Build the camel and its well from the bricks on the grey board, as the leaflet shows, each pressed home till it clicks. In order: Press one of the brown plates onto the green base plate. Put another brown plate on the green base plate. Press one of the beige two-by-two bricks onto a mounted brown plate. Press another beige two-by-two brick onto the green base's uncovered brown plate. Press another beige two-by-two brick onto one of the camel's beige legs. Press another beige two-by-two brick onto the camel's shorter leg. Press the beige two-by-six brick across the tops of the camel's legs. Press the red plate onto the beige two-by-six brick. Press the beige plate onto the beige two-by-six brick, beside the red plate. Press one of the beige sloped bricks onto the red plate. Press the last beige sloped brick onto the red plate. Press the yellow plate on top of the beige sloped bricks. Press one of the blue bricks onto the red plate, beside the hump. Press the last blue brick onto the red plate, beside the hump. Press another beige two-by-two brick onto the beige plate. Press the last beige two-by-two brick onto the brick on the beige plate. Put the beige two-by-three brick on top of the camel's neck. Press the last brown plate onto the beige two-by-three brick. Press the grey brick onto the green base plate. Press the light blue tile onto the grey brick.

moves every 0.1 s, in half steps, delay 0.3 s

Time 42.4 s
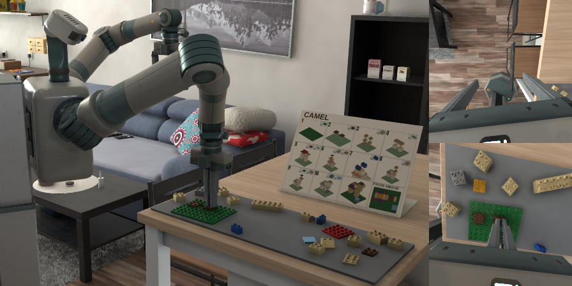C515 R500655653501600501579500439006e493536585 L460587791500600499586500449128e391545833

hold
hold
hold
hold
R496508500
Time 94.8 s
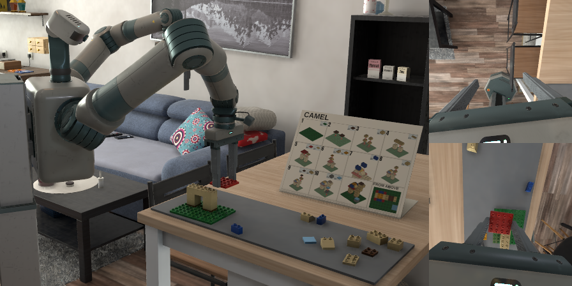C515 R510637652501600500434501425063e484526583 L460587791500600500586500449128e391544833

R465526514e525518521
R486518505
R494510502
hold
hold
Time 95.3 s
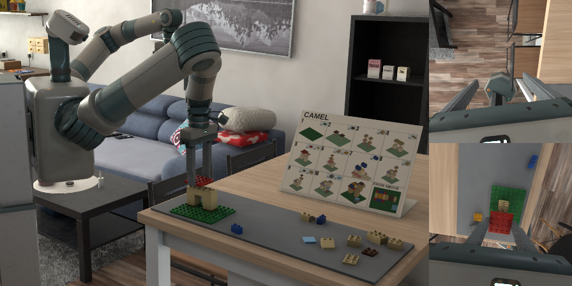C515 R490639661500600500439500420063e489528587 L461587791500600500586500449128e391544833

hold
R498502496
R498504494
R498506494
R498508496
R498512498
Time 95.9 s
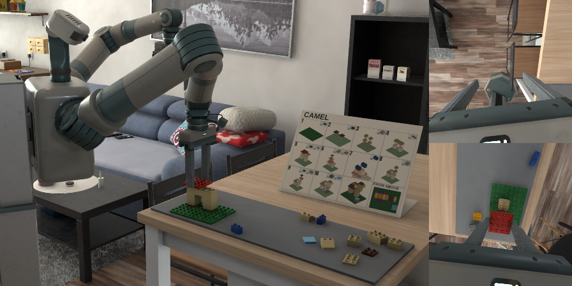C515 R489640661500600500440500420063e490529588 L460587791500600500586500449128e391544833

R498516500
R498520498
R496524494
R496526494
R496522494
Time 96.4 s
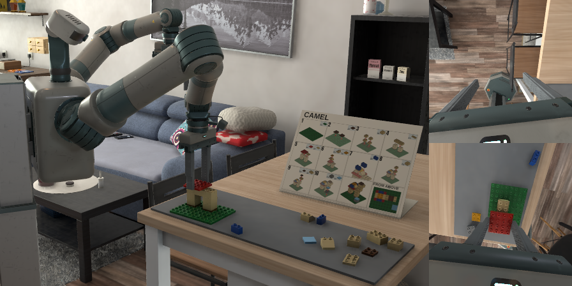C515 R489642661500600500440500420063e490530588 L460587791500600500586500449128e391544833

R496510496
R498502498
R498500498
hold
hold
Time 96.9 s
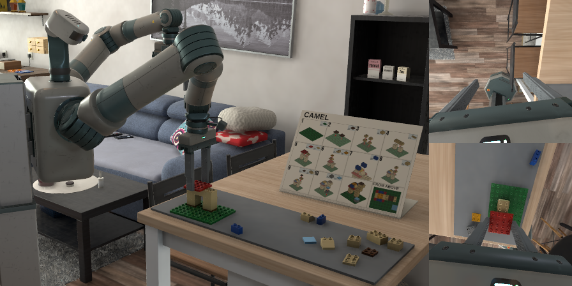C515 R489643661501600501440501420063e490530588 L460587791500600499586500449128e391544833

hold
hold
R498500500500500502511
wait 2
R498498500500500500500
R500488496
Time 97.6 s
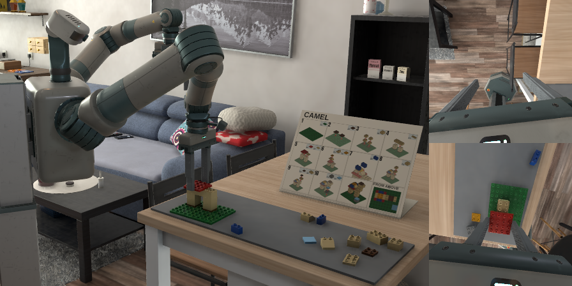C515 R489643661500600500440501420068e490530588 L460587791500600500586500449128e391544833

R507470488
R527464471498492498500
R554470448498476498500e479526431
R577486427498462496500e480550413
R594500412498452496500e480566405
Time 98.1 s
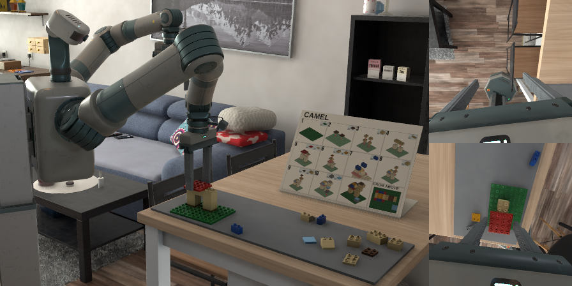C515 R490641660500600500440500420074e490530587 L461587791500600500586500449128e391544833

R600510404498450494500e480572413
R602514402496450494500e479570421
R602516402496450494500
R604516402496448494500
R604516402498448494500
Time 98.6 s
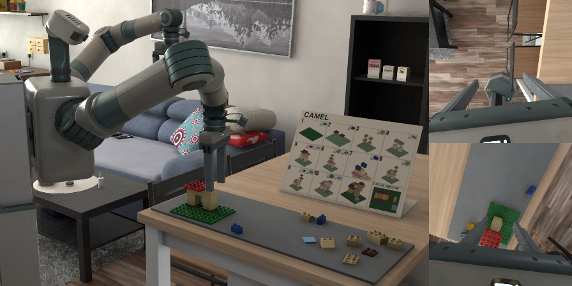C515 R505638646502600500461501408074e484539570 L461587791500600500586500449128e391544833

R606516403498450492500
R604518404498450492500
R604516404498450492500e491548470
R604516406498448494500e497544478
R604516404500448492500
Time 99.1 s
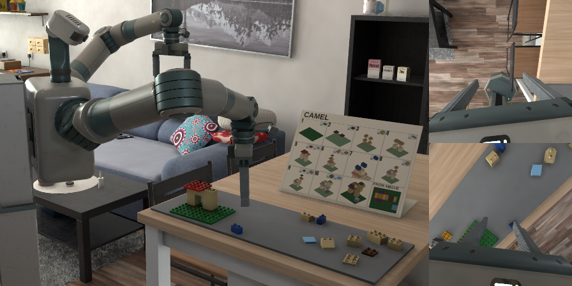C515 R526642627505600501497501400074e479552556 L461587791500600500586500449128e391544833

R604516404500448492500
R604516406500450492500
R604516406500450492500
R604514408500450494500
R604514408502450494500
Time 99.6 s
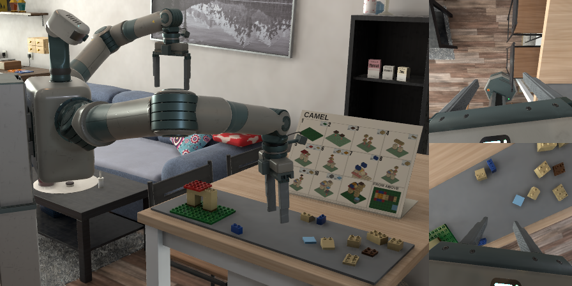C515 R548646607508600504533501405074e478562551 L461587791500600500586500449128e391544833

R604514408502448494500
R600514410502450492500
R596514416502450492500e569518569
R585512426502452494500e574520583
R573508441502452494500e576522591
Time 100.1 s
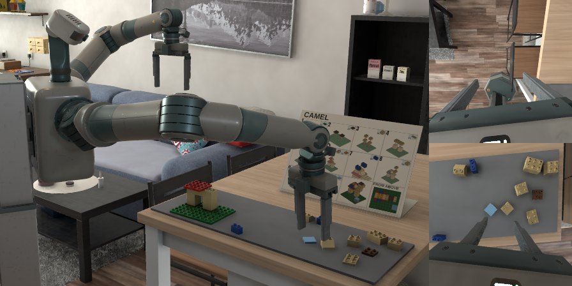C515 R569650587509599509564502423074e483564555 L461587791500600500586500449128e391544833

R556504458502456494500e568524589
R535498478500470494500e549514566
R516496491
R504494498
hold
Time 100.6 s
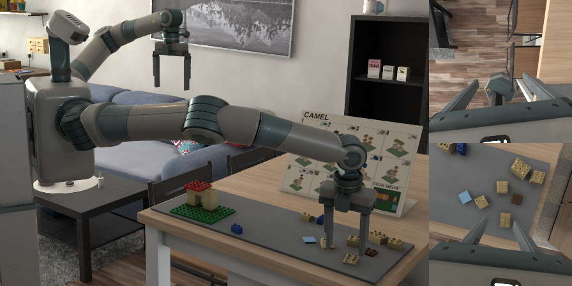C515 R585653572507599515586502449074e497569570 L461587791500600500586500449128e390544833

hold
hold
R498498502500500500500
R496502502500500500472
R496518502e513504521
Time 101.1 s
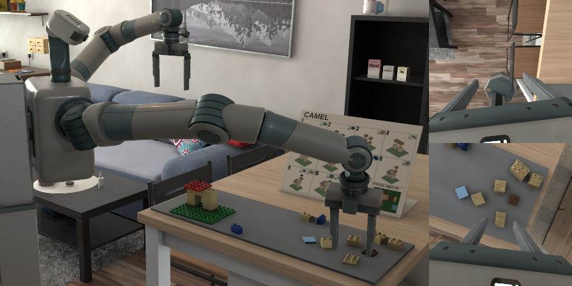C515 R588653571508598515589500455074e500569574 L460587791500600500586500449128e390544833

R494534502e522498535
R496536504e526494545
R498526500e522496543
Re517500531
hold
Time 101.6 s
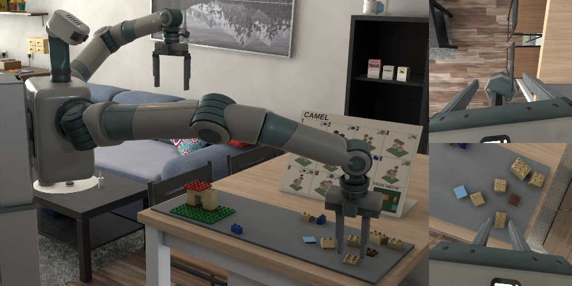C515 R588656571508598516589500455046e501569576 L460587791500600500586500449128e390544833

R496498500
hold
hold
hold
hold
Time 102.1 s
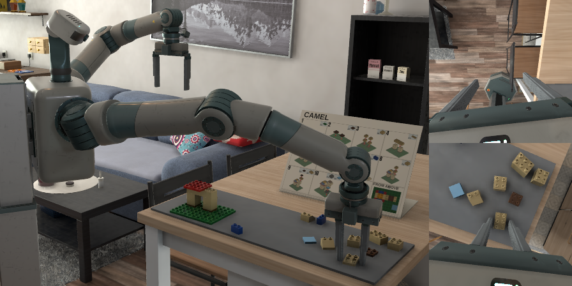C515 R588660571508598515589500455046e503567581 L461587791500600500586500449128e390544833

R496496502
R494496504
hold
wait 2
R496496502500500500460
R496496502500500500460
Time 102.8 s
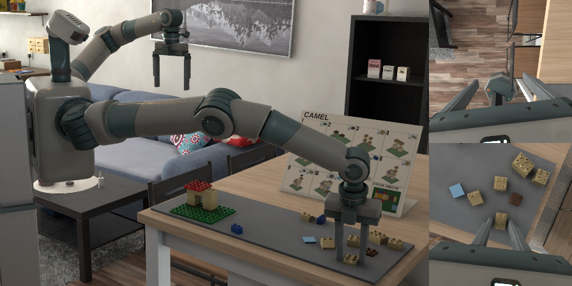C515 R587660571508598515589500455046e503567580 L461587791500600500586500449128e390544833

R496496502500500500490
R496496502500500500490
R496496502500500500490
R494480504500512500500
R490460508500528500500
R475440523500540498500
R456432540500544500500
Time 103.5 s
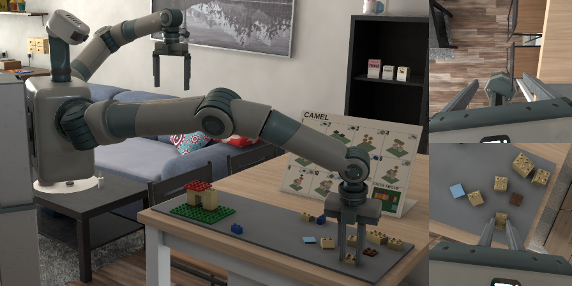C515 R587660571508598516589500454031e503567580 L461587791500600500586500449128e390544833

R433438561500546500500
R415452576500548500500e449366526
R400468586500550500500e446372534
R392478591500552502500e448388534
R390482593500552502500e449406528
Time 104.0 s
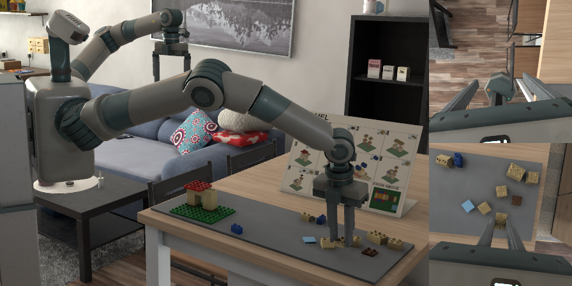C515 R581649578512598513573500432031e496549579 L460587791500600500586500449128e390544833

R392484595500550502500e455416532
R392486597502550502500e460424540
R392486597502550502500e464428552
R394488593502550502500e468438555
R400488590502548500500e468452537
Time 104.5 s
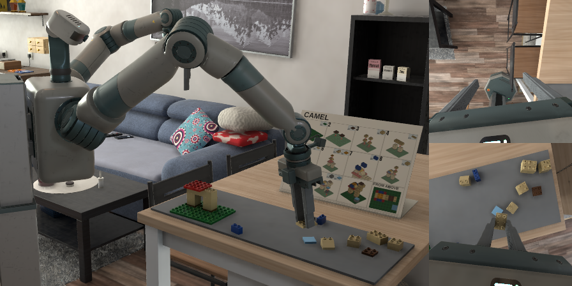C515 R560645597516598507544499410031e484525585 L461587791500600500586500449128e391544833

R406488584502544500500e471468515
R408488582502544500500e476478499
R408488580502544502500e482488493
R404488584500546500500e488492493
R400488590500550500500e496498498
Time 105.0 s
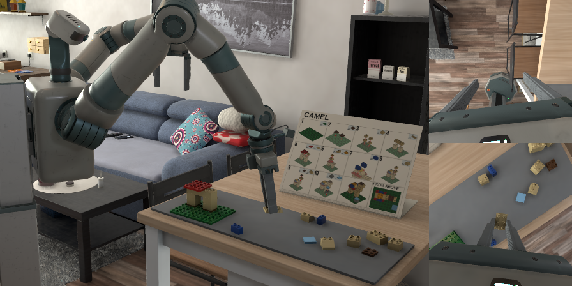C515 R540643616518598502512500401031e477512594 L460587791500600500586500449128e391544833

R398486594500552500500e502500504
R396486596502552500500e512506509
R396486592502552500500e521512513
R398488588502552500500e531516517
R413490574502552500500e535522522
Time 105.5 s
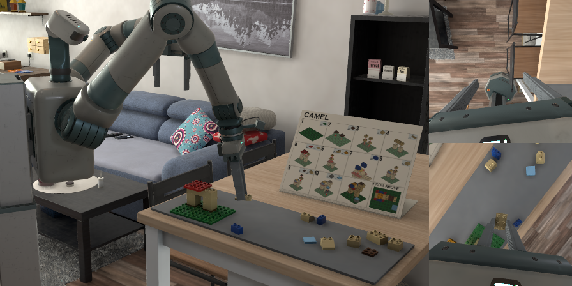C515 R520640634517598495478499402031e473509595 L460587791500600500586500449128e391544833

R427494561502550502500e537524522
R452500540502538502500e536528512
R473506521502524502500e532530501
R488508505e524524495
R496506500e514516497
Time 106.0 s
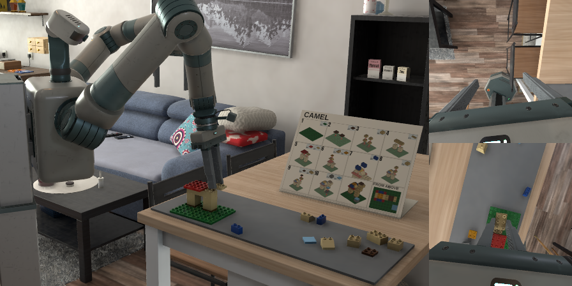C515 R502638651515598490445500416031e478511599 L460587791500600500586500449128e391544833

hold
hold
hold
hold
hold
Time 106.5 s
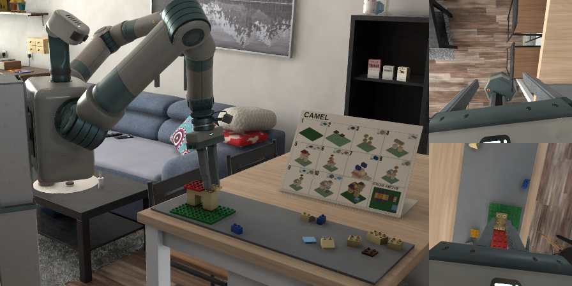C515 R500640652514598489440500420031e482515598 L460587791500600500586500449128e391544833

hold
R500500496
hold
R500500496
hold
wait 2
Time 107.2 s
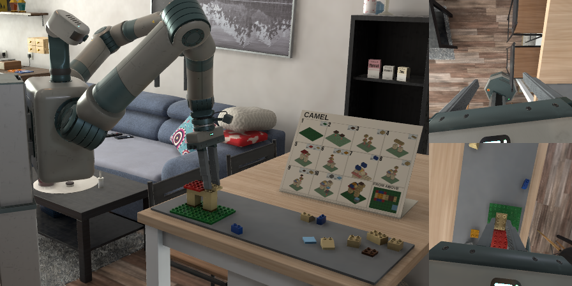C515 R500640652514598489440500420031e482515598 L460587791500600500586500449128e391544833

R496502500e508510498
R494504502e514516497
R492506504500498500500e518522493
Re518524491
R494504502e519526487
R496504500e519526485
R498508498e521528487
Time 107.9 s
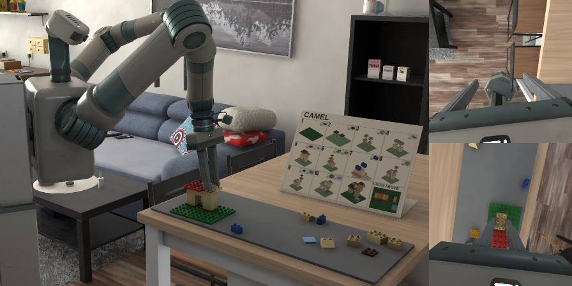C515 R500640652514598489440500420031e483516597 L460587791500600500586500449128e391544833

R498514498e523530489
R498518496e523534487
R496524494e523536487
Re518530491
hold
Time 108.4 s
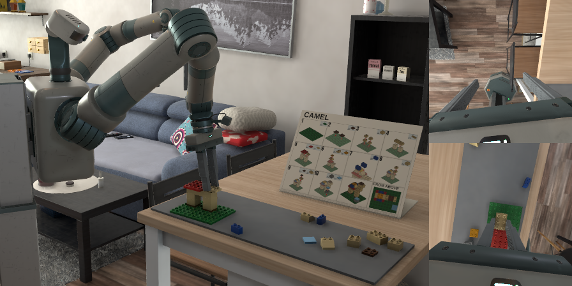C515 R499641653514598489440500420031e486521594 L460587791500600500586500449128e391544833

R496510496e512518497
R498502498e508516492
R498500498e508514492
hold
hold
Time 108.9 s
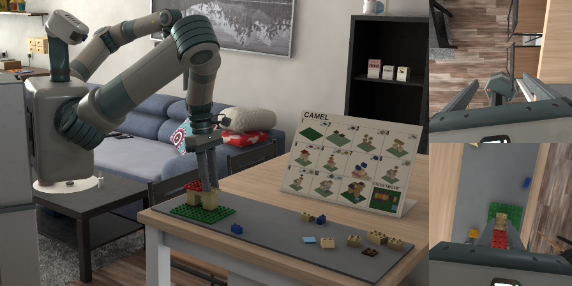C515 R499642653515598490440500420031e488525592 L460587791500600499586500449128e391544833

hold
hold
R498500498500500500511
hold
hold
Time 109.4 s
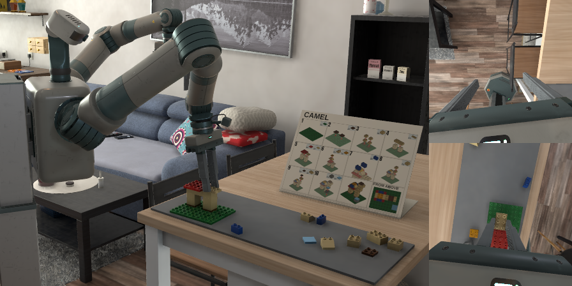C515 R499642653514598490440500420031e489526590 L460587791500600500586500449128e391544833

hold
R498488500500492502500e501512484
R498470500502478502500e498526458
R514456499502464504500e493532440
R542454492504456504500e487532435
R573466487504452506500e490536444
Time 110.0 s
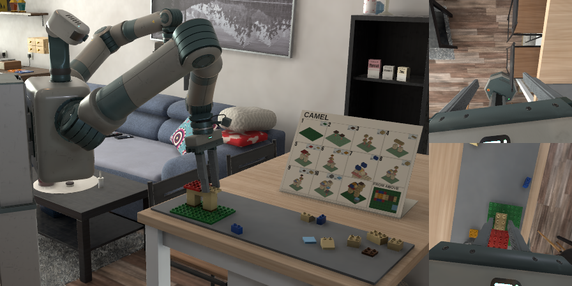C515 R499642653514598490441500419042e489527590 L460587791500600500586500449128e391544833

R595486482502452506500e500544454
R607502481502452506500e509544470
R613514479500452504500e517538489
R615518479502450504500e520536497
R613518479500450504500e524536503
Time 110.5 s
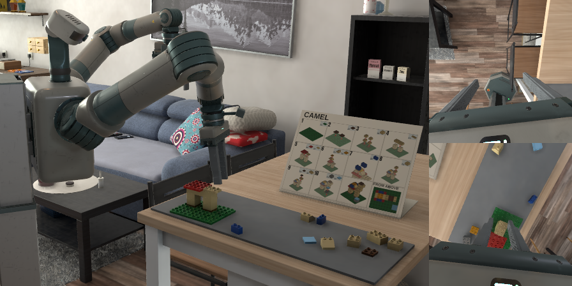C515 R509635651512599496467500406042e487534577 L460587791500600500586500449128e391544833

R613520477500450504500
R613520477500450504500
R613520479500452504500
R611518479500452504500
R611520479498452504500
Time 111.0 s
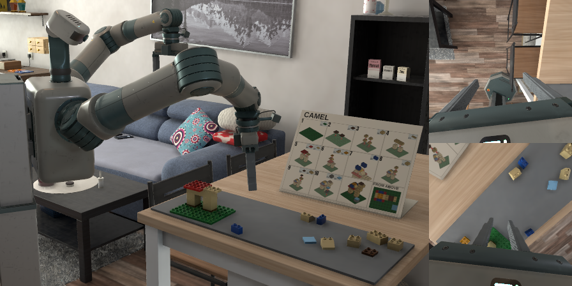C515 R533638647508600500501500400042e490542576 L460587791500600500586500449128e391544833

R611520479498450504500
R607526479498450504500e546548550
R601532480498450502500e548554554
R583542484498450502500e542548554
R555548488496450502500
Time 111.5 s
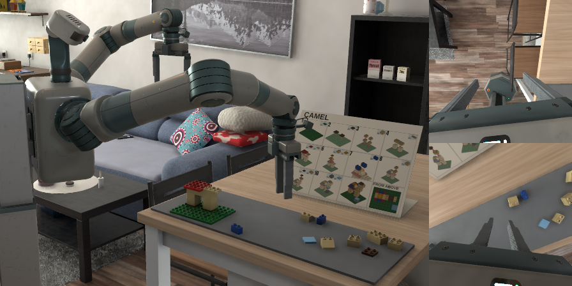C515 R554643643504600502531500405042e498549582 L461587791500600500586500449128e390544833

R528542493496460502500
R508524498498474500500
hold
R498500500
hold
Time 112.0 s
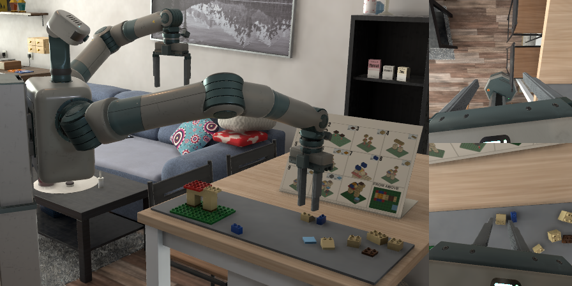C515 R572652639500600500564500424042e506558591 L461587791500600500586500449128e390544833

hold
hold
hold
hold
R496496502
hold
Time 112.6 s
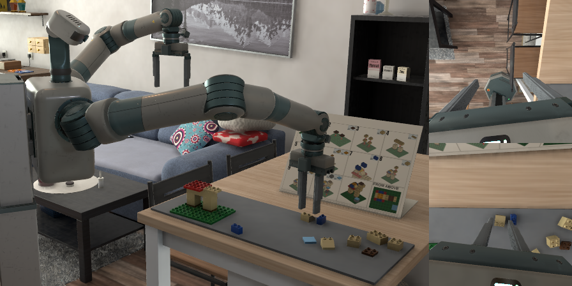C515 R573653639500600500568500427042e506559591 L461587791500600500586500449128e390544833

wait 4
R498500500
R498512500
R496526500
R496532500
R496528500e509510514
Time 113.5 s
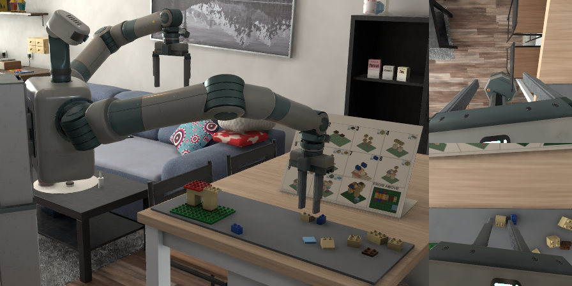C515 R572653639500600500568500427042e506559591 L461587791500600500586500449128e390544833

R496518498e507504514
hold
R496500500500500500500
hold
R498498500
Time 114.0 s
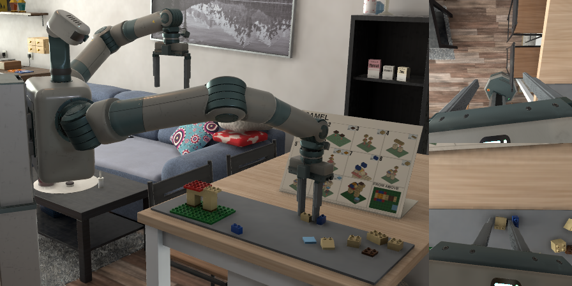C515 R572659639500600500568500427042e507560592 L461587791500600500586500449128e390544833

hold
R498498500500500500460
R498498500500500500460
R498498500500500500460
R498498500500500500490
R496488500500492500490
R492470502500476500490
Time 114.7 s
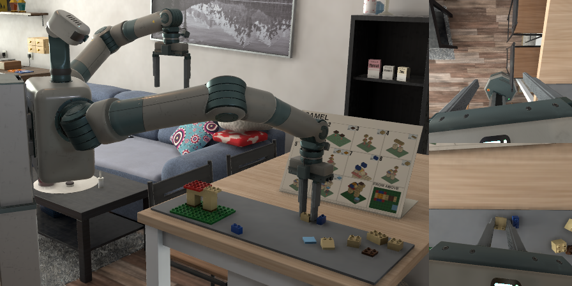C515 R572659639500600500568500427031e507560593 L461587791500600500586500449128e390544833

R480452505500462500500
R462436508500452500500
R441434513500450500500
R421440521500450500500
R407452524500450500500e474474463
R397464527500450500500
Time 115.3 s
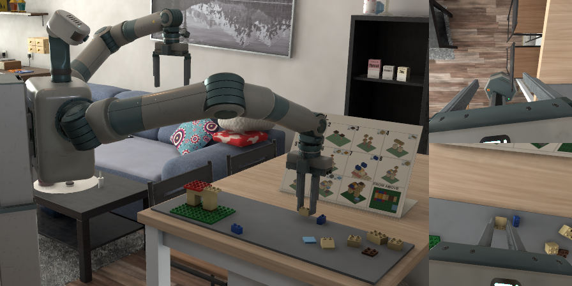C515 R570653640500600500580500440031e505557591 L461587791500600500586500449128e390544833

R393472527500450502500
R391476529500448502500
R393478527500448502500
R391478529500450502500
R391478527500450502500e487490483
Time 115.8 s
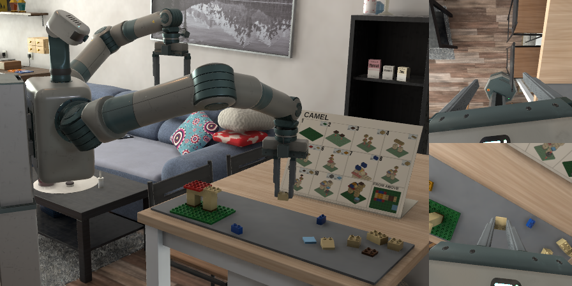C515 R552644645501600500596499472031e499551582 L460587791500600500586500449128e390544833

R391478527500450502500e489492487
R391478527500450502500
R393478529500450502500
R393478529500450502500
R393478529500448502500
